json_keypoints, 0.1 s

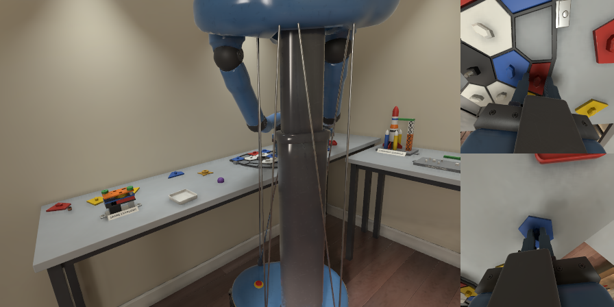R 575 -424 21, 0 0 -100, -20 -98 0, 12. L 513 -107 28, 1 0 -100, 24 -97 0, 34. Base. Camera -919 304 445, 96 -6 -26, -9 -99 -8
{"right": {"points": [574.9, -423.3, 141.0, 578.1, -407.8, 20.9, 571.8, -439.4, 21.0]}, "left": {"points": [511.3, -106.6, 148.3, 519.1, -132.8, 28.5, 506.5, -80.8, 28.2]}, "base": [0.0, 0.0, 0.000]}

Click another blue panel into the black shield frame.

{"right": {"points": [574.9, -423.3, 140.6, 577.1, -413.9, 20.6, 573.2, -433.5, 20.7]}, "left": {"points": [512.2, -106.7, 147.6, 519.9, -132.9, 27.7, 507.1, -80.9, 27.5]}, "base": [0.2, -0.2, 0.000]}
